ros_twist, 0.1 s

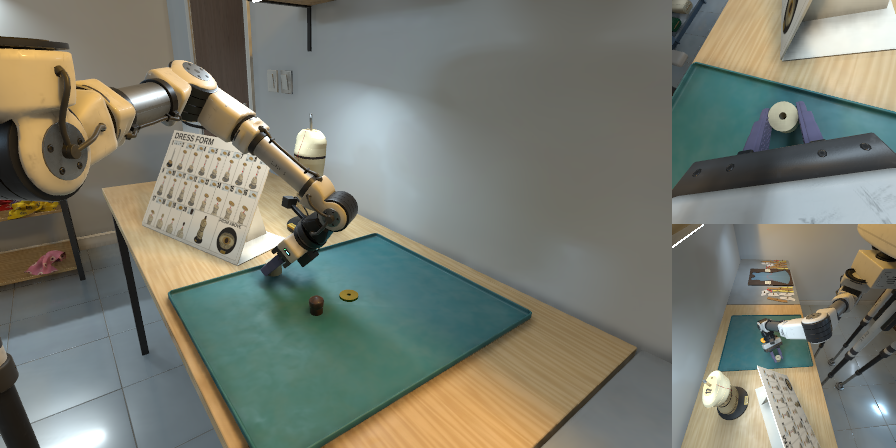R 612 176 33, -35 61 -71, 87 49 0, 35. Base. Camera 280 -532 447, 54 76 -37, 82 -57 2

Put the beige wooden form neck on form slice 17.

twist: {linear: {x: 0.054, y: 0.034, z: 0.184}, angular: {x: 0.00, y: -0.02, z: -0.19}}
gripper: {position: 0.030}
cmd_vel: {linear: {x: 0.000, y: 0.000}, angular: {z: 0.00}}
